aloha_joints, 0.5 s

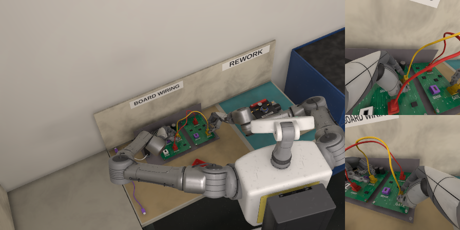R joints 59 33 -86 98 16 -32 114, 615 109 50, -13 63 -77, 98 20 1, 2, tips 16 38 134, 18 63 135, 7 49 68, -12 47 60. L joints 51 74 -79 93 -125 6 -94, 632 285 48, 17 -67 -73, -97 -24 0, 15, tips 15 -28 134, 16 -73 135, 7 -46 80, -11 -44 71. Torso joints 732. Base. Camera -628 442 1690, 65 -8 -76, -23 -97 -10
[0.891, 1.294, -1.374, 1.628, -2.176, 0.102, -1.632, 0.15, 0.015, -0.028, 0.134, 0.016, -0.073, 0.135, 0.007, -0.046, 0.080, -0.011, -0.044, 0.071, 1.025, 0.574, -1.503, 1.710, 0.279, -0.562, 1.990, 0.02, 0.016, 0.038, 0.134, 0.018, 0.063, 0.135, 0.007, 0.049, 0.068, -0.012, 0.047, 0.060, 0.732, 0.000, 0.000, 0.000]

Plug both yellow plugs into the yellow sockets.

[0.896, 1.298, -1.379, 1.633, -2.173, 0.101, -1.632, 0.15, 0.014, -0.028, 0.134, 0.016, -0.072, 0.135, 0.007, -0.047, 0.080, -0.011, -0.044, 0.071, 1.032, 0.581, -1.502, 1.730, 0.286, -0.579, 1.988, 0.00, 0.021, 0.074, 0.115, 0.024, 0.028, 0.115, 0.007, 0.049, 0.067, -0.012, 0.047, 0.060, 0.731, 0.000, 0.000, 0.000]
